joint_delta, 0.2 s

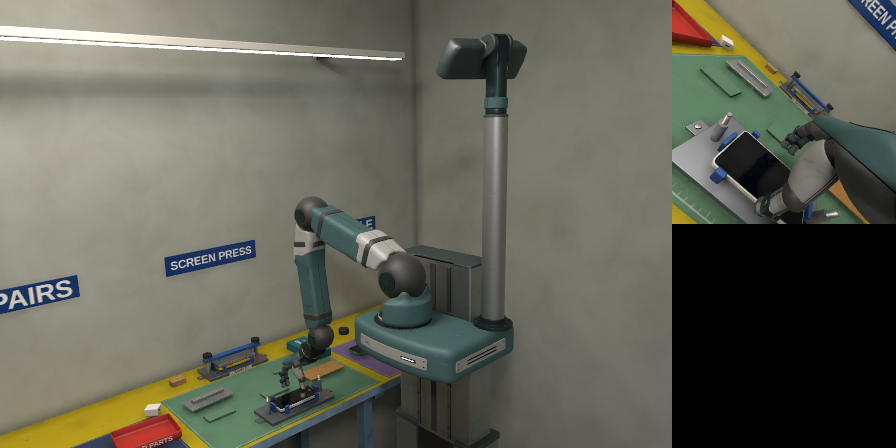R joints 87 63 125 -47 2, 102 -429 57, 3 -4 -100, 2 -100 4, 77, tips 15 1 124, 21 92 126, 4 93 126. Torso joints 873. Base. Camera 970 868 871, -62 -76 -19, -77 64 -4

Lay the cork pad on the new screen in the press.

R504450549451494503t500500500i500502500m500502500 B500500500
